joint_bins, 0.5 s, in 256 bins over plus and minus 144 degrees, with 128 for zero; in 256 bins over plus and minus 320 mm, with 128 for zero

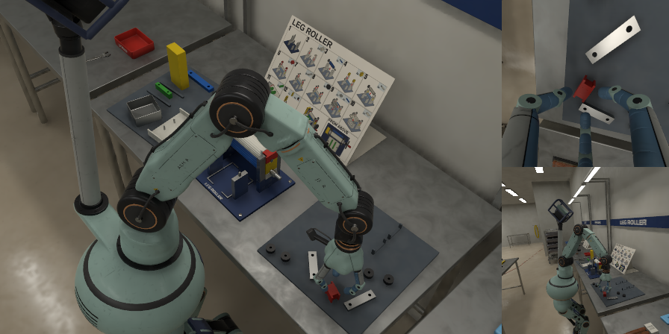R joints 53 24 110 0 42 -35, 231 -380 922, -12 -5 -99, 95 -30 -10, 46, tips 0 -31 147, 27 15 146, -26 15 146. Torso joints 257. Base. Camera -339 -729 2076, 43 50 -75, 76 -65 0

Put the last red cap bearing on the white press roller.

128 131 129 128 125 128 82 128 128 128 128 128 128 128 128 128 128 128 128 128
